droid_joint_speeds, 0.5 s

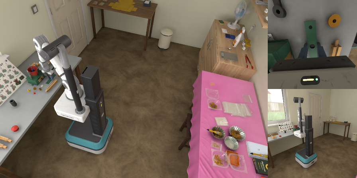R joints 24 42 118 0 21 -114, 476 -188 13, -1 0 -100, -100 0 1, 30. Torso joints 486. Base. Camera -667 831 1441, 12 -63 -77, -96 -27 7

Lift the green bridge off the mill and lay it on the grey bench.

[0.00, 0.00, 0.00, 0.00, 0.00, 0.00, 0.59, 0.000, 0.000, 0.000, 0.000]
